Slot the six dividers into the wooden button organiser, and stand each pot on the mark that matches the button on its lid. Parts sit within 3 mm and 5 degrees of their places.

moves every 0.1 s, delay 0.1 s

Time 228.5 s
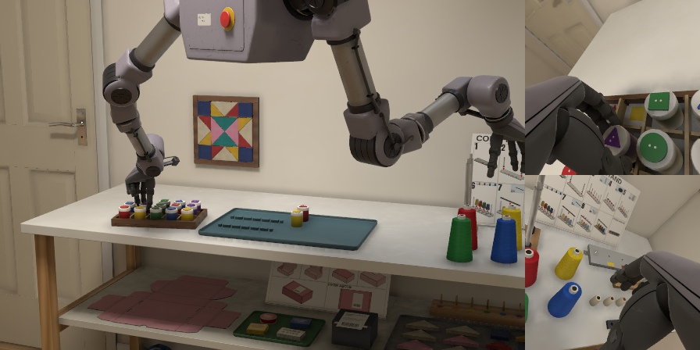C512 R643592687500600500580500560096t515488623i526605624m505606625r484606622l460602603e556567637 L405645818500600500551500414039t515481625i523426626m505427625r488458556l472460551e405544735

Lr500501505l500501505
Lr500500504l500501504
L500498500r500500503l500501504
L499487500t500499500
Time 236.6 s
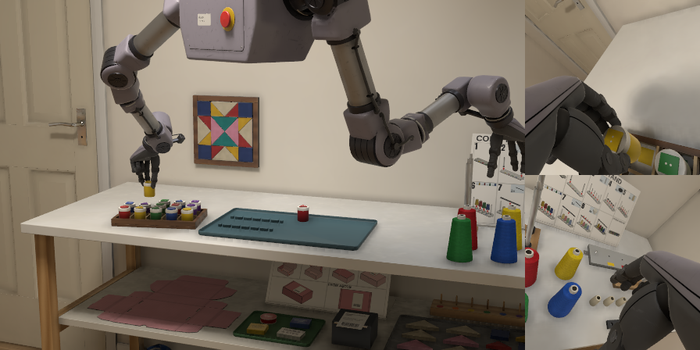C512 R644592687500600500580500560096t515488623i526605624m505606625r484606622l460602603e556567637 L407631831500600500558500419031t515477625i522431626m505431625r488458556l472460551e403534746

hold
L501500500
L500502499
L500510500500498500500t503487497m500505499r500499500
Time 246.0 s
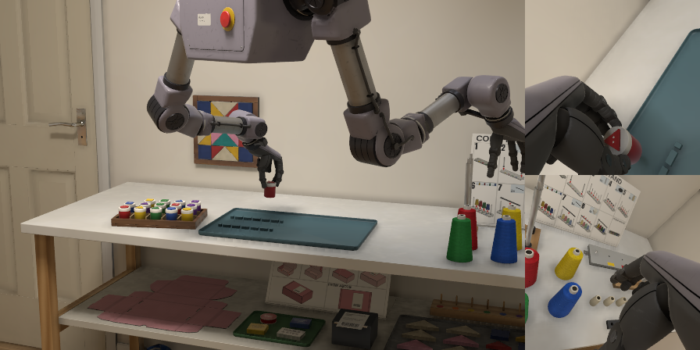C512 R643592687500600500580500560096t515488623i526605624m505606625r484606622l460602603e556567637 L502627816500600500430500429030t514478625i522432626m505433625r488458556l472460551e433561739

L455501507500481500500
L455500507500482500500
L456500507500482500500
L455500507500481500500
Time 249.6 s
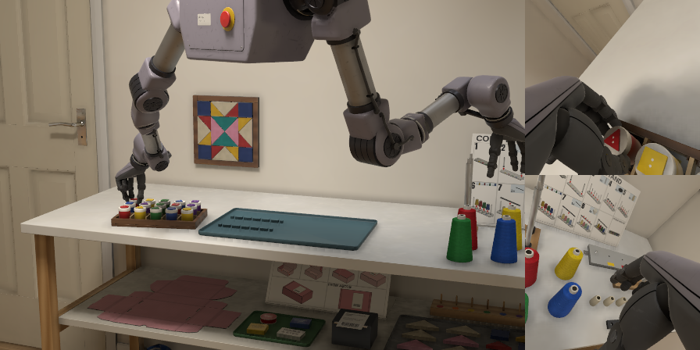C512 R643592687500600500580500560096t515488623i526605624m505606625r484606622l460602603e556567637 L394645833500600500570500428030t514478625i522432626m505433625r488457556l472460550e421550748

Lt500501500i500501500m500501500
Li500499500m500499500
hold
Lt501500500i500499500m500498500
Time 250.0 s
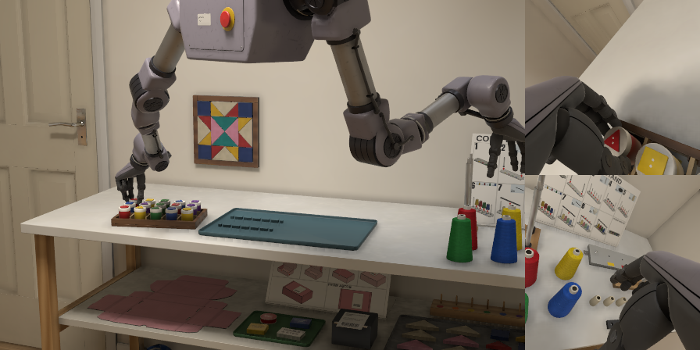C512 R643592687500600500580500560096t515488623i526605624m505606625r484606622l460602603e556567637 L394645833500600500570500429033t514480625i522432626m505432625r488457556l472460550e421550748

Lt500501500i500499500
Lt500505500i501495500m500495500
Lt500506500i501491499m500493500r500502505l500501504
Lt501503500i501493499r500501505
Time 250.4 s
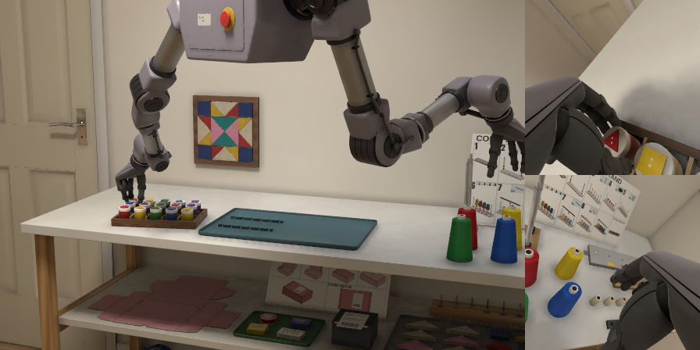C512 R644592687500600500580500560096t515488623i526605624m505606625r484606622l460602603e556567637 L394645833500600500570500429040t514483625i523428626m505428625r488458556l472460551e421550748

Lt501499499i500497499r500501505l500501504
Lr500501506l500501504
Lt500498500l500501504
L500493500l500501504
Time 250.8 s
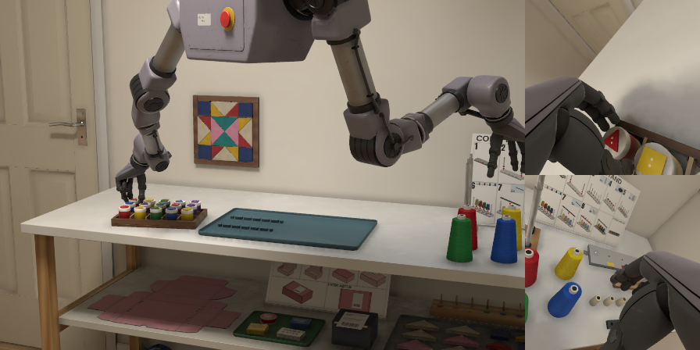C512 R643592687500600500580500560096t515488623i526605624m505606625r484606622l460602603e556567637 L394645833500600500570500429045t515483624i523423625m505424625r489460564l473461556e421550748

L499481500l500501502
L501470498500497500500r500500501l500501501
L507464494500492500500
L516466486499488500500
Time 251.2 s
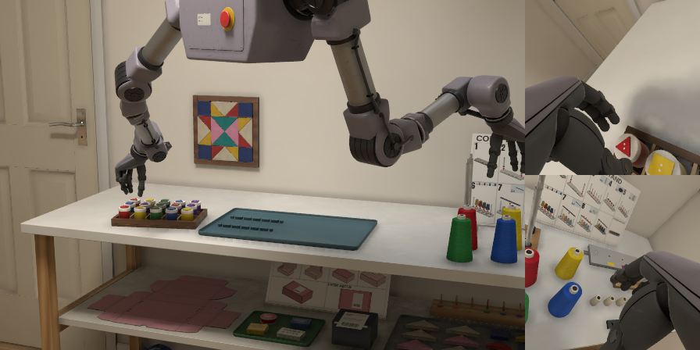C512 R643592688500600500580500560096t515488623i526605624m505606625r484606622l460602603e556567637 L395635833500600501572501431044t515483625i523423625m505424625r489460566l473462559e411543747

L526474477499485499500
L532483470499483499500
L535489467499482500500
L537492467499481500500
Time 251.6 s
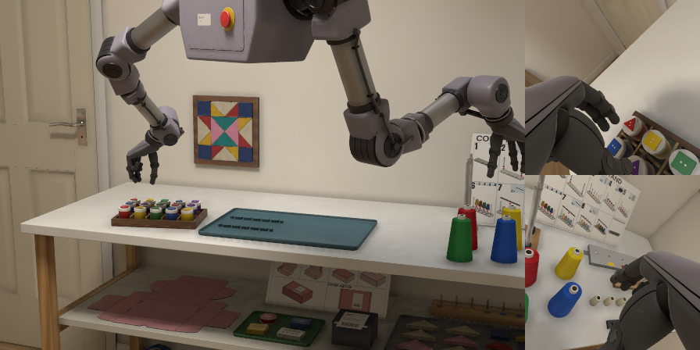C512 R643592687500600500580500560096t515488623i526605624m505606625r484606622l460602603e556567637 L407625822500600501586500449044t515482625i523423625m505423625r489460566l473463559e400528749

L537493466499481500500
L536493467499482500500
L535493469499483500500
L531494473499484500500
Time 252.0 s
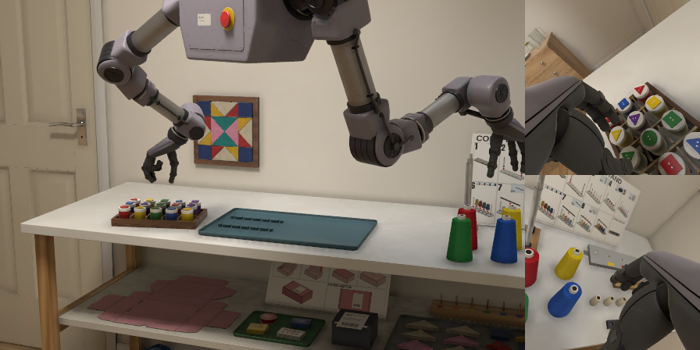C512 R643592687500600500580500560096t515488623i526605624m505606625r484606622l460602603e556567637 L422621807500600500597500475044t515482625i523423625m505423625r489460566l473463559e401530747

L524496480500488500500
L515498487500493499500
L507499494
L501500499499499500500
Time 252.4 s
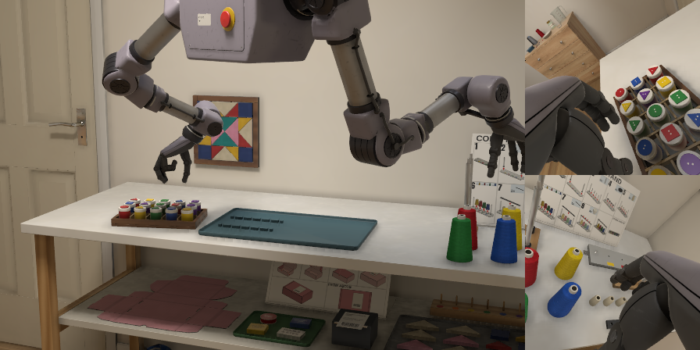C512 R644592687500600500580500560096t515488623i526605624m505606625r484606622l460602603e556567637 L431620799500600500599500490044t515482625i523423625m505423625r489460566l473463559e404537743

hold
hold
hold
hold
